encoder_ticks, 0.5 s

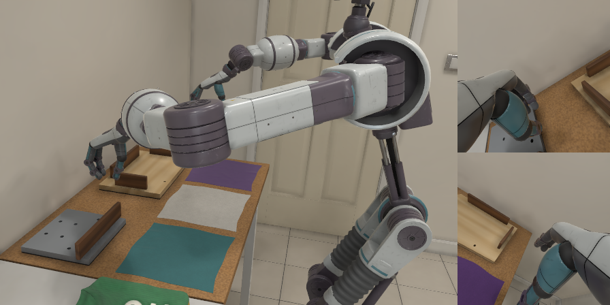R joints 90 85 -79 122 58 -55 48, 611 -428 218, 0 2 -100, 100 -2 0, 119, tips 21 -14 152, 30 130 154, 6 130 155. L joints 99 46 -94 102 44 -63 70, 785 158 143, 2 0 -100, -100 0 -2, 27, tips 21 -34 154, 30 -82 155, 6 -82 155. Torso joints 503. Base. Camera 209 1259 697, 17 -92 -36, -98 -20 6
3070,3019,1153,3439,2705,1418,2597,119,21,-14,152,30,130,154,6,130,155,3175,2568,982,3214,2549,1332,2839,27,21,-34,154,30,-82,155,6,-82,155,503,0,0,2048

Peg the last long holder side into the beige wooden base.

3069,3018,1152,3438,2704,1418,2597,119,21,-14,152,30,130,154,6,130,155,3175,2717,979,3259,2600,1400,2739,28,21,-34,154,30,-82,155,6,-82,154,504,0,0,2048
